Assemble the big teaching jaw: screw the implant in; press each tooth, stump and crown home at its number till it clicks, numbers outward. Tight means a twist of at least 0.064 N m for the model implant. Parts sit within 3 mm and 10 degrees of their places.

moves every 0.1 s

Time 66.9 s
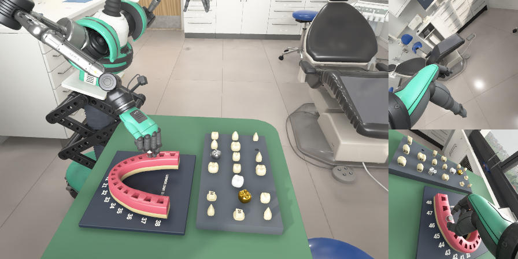C533 R467628418500600500582500443012t513528624i515565625m507544567r490540560l478540554e378536453 L503578659500600499401500511096t515512623i521394624m504394625r487393622l472396602e429592686

R500500500500497500500t502500500m500500502r500499504
R499500500500487500500m500499504r500499503l501500503e488515494
R499501500500477500500r500500502l501499502e475536487
R500501501501471500500r500500502l500500502
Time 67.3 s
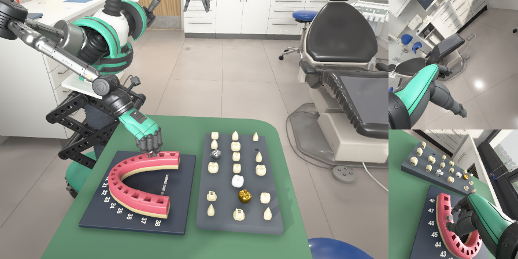C533 R467628417500600500590500457011t515528624i515566626m507543572r490540564l479539558e373542451 L503578659500600499401500511096t515512623i521394624m504394625r487393622l472396602e429592686

R501502502501467500500m499500502
R501500501500462500500m499501502r500500501l500500501
R501499501500459500500
R501499501500469499500
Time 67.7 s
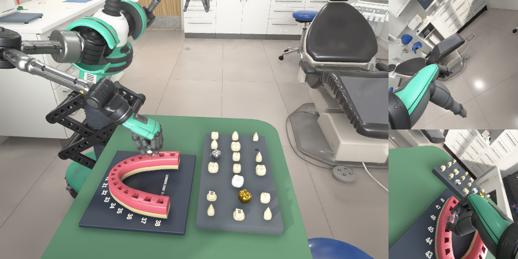C533 R468628418500600500599500513011t515528624i515566626m506543574r490540566l478539559e368561445 L503578659500600499401500511096t515512623i521394624m504394625r487393622l472396602e429592686

hold
R500500500500497500500
hold
hold
R499500499
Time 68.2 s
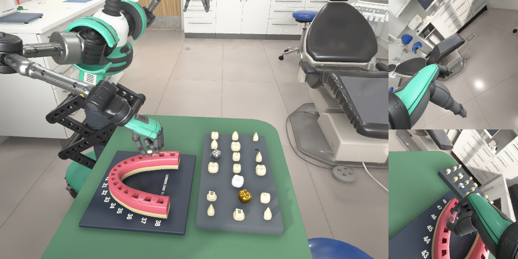C533 R468629418501600500598499519011t515528624i515566626m506544574r490540566l478539560e369564443 L503578659500600499401500511096t515512623i521394624m504394625r487393622l472396602e429592686

R498500498t500502500i500498500
Rt500505500i500494500
hold
Rt500505500i501494500
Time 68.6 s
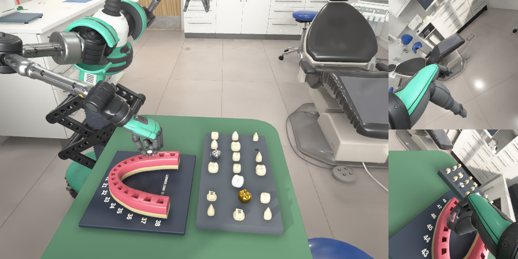C533 R467629418500600500598499519005t515532624i515561626m506544574r490540566l478539560e369564444 L503578659500600499401500511096t515512623i521394624m504394625r487393622l472396602e429592686

Rt500505500i501494500
Rt501503499i501495499
Rt501513495i502486494m500500498r500501498l500500498
R500501500t503523490i504477489m500500497r500500497l501500497
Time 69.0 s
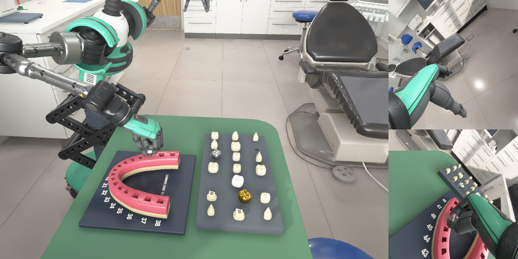C533 R467629418500600500598499519003t515533624i516559626m506544574r490540565l478539559e369564444 L503578659500600499401500511096t515512623i521394624m504394625r487393622l472396602e429592686

R499500500500501501500t503526489i505475488m500500497r500500497
R499500500500514501500i504475488m500500497r500500497l501501497
R499500499499531501500m500500497r500500497
R499500499499540500500m500500497r500500497l500501498
